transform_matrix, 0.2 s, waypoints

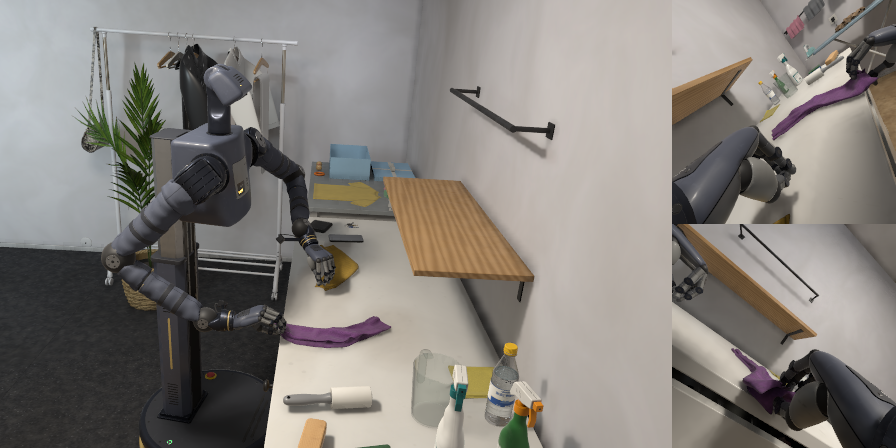R 312 -239 128, 80 14 -59, 58 10 81, 11, tips 16 38 122, 21 61 124, 4 65 124, -12 63 121, -28 65 109. L 381 57 158, 27 -29 -92, -62 68 -39, 0, tips 11 -43 121, 23 -46 124, 3 -51 126, -13 -51 122, -27 -53 109. Base. Camera 683 -1699 1042, -14 93 -35, 98 17 6
right matrix: -0.171 0.578 0.798 0.312 0.985 0.102 0.138 -0.239 -0.001 0.810 -0.587 0.128; gripper: 0.011; thumb: 0.016 0.038 0.122; index: 0.021 0.061 0.124; middle: 0.004 0.065 0.124; ring: -0.012 0.063 0.121; little: -0.028 0.065 0.109
left matrix: -0.738 -0.620 0.265 0.381 -0.675 0.678 -0.291 0.057 0.001 -0.394 -0.919 0.158; gripper: 0.000; thumb: 0.011 -0.043 0.121; index: 0.023 -0.046 0.124; middle: 0.003 -0.051 0.126; ring: -0.013 -0.051 0.122; little: -0.027 -0.053 0.109
base: 0.000 0.000 0.000

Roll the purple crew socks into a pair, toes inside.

right matrix: -0.172 0.578 0.798 0.312 0.985 0.102 0.138 -0.239 -0.002 0.810 -0.587 0.129; gripper: 0.000; thumb: 0.020 0.069 0.106; index: 0.020 0.043 0.117; middle: 0.004 0.055 0.121; ring: -0.012 0.061 0.121; little: -0.027 0.063 0.109
left matrix: -0.738 -0.620 0.266 0.381 -0.674 0.678 -0.291 0.057 0.000 -0.394 -0.919 0.158; thumb: 0.011 -0.042 0.122; index: 0.025 -0.051 0.126; middle: 0.004 -0.049 0.125
